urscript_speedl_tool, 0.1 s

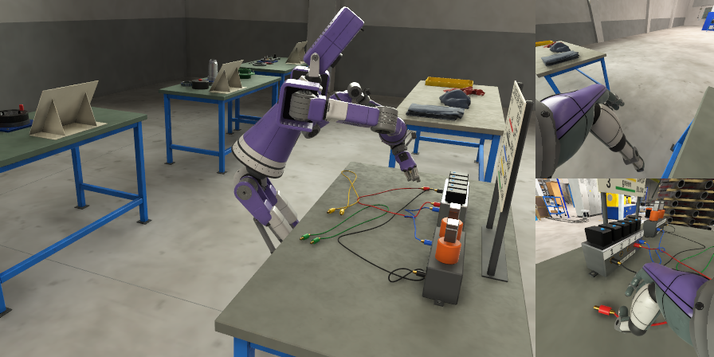R 660 695 1876, 49 87 -5, -12 0 -99, 12, tips 17 28 106, 18 66 107, 6 44 74, -10 40 66. L 591 560 2313, 30 87 -40, -80 0 -60, 96, tips 15 12 123, 21 -106 124, 4 -106 125, -13 -107 122. Base. Camera 739, 1 35 94, 100 -3 0

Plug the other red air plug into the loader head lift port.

speedl(in_tool([-0.008, -0.015, 0.058, 0.04, 0.02, -0.11]), a=5) # right
rq_move(223) # right
set_thumb([0.000, 0.000, 0.000]) # right
set_index([0.000, 0.000, 0.000]) # right
set_middle([0.000, 0.000, 0.000]) # right
set_ring([0.000, 0.000, 0.000]) # right
speedl(in_tool([0.000, 0.000, 0.000, 0.00, 0.00, 0.00]), a=5) # left
rq_move(0) # left
set_thumb([0.000, 0.000, 0.000]) # left
set_index([0.000, 0.000, 0.000]) # left
set_middle([0.000, 0.000, 0.000]) # left
set_ring([0.000, 0.000, 0.000]) # left
set_base([0.000, 0.000, 0.00])
